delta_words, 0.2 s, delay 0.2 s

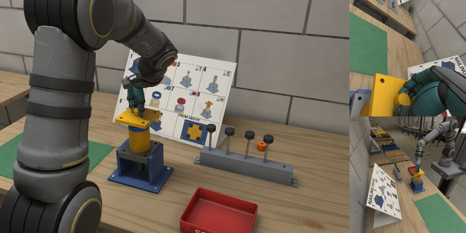R -96 390 764, 0 100 0, -49 0 87, 16, tips 13 25 104, 20 53 105, 5 53 105. Base. Camera 605, 0 47 88, 100 0 0

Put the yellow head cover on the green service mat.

R left 1 up 16 away 1 close 15t501520493i498490497m500491496
